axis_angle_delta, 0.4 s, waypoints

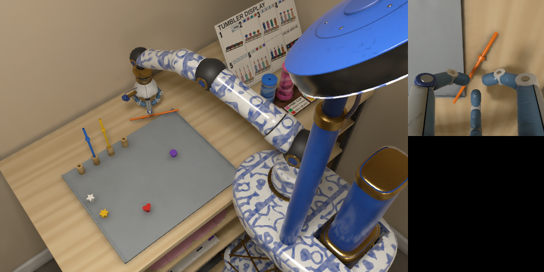R 679 132 906, 0 1 -100, 88 -47 0, 24, tips 0 -20 132, 17 9 132, -17 10 132. Base. Camera -294 634 2084, 48 -38 -79, -64 -77 -2

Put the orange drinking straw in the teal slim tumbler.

position: 0.1 -0.1 -5.6; rotation: 0.25 0.54 0.81 0.1; gripper: 2.4; thumb: 0.0 0.0 0.0; index: 0.0 0.0 0.0; middle: 0.0 0.0 0.0
